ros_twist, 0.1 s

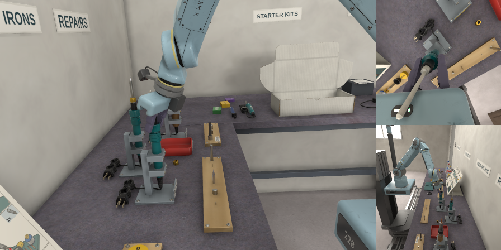R 528 -316 195, 37 -21 -91, -48 -87 0, 30. Base. Camera 411 347 404, 6 -95 -31, -100 -4 -7

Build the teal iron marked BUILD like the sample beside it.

twist: {linear: {x: -0.011, y: 0.013, z: 0.000}, angular: {x: 0.01, y: 0.00, z: -0.99}}
gripper: {position: 0.027}
cmd_vel: {linear: {x: 0.000, y: 0.000}, angular: {z: 0.00}}
